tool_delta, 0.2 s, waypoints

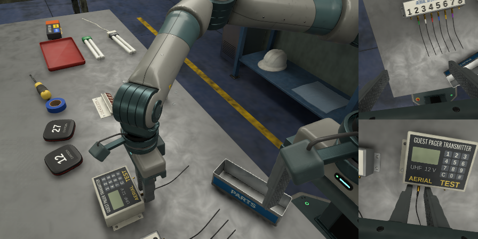R -65 542 359, 0 100 0, -47 0 88, 25. L 178 348 153, 0 100 0, -42 0 91, 128. Camera 569, 2 66 75, 100 -3 0

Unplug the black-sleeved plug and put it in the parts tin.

R497500500500500501475 L500500500
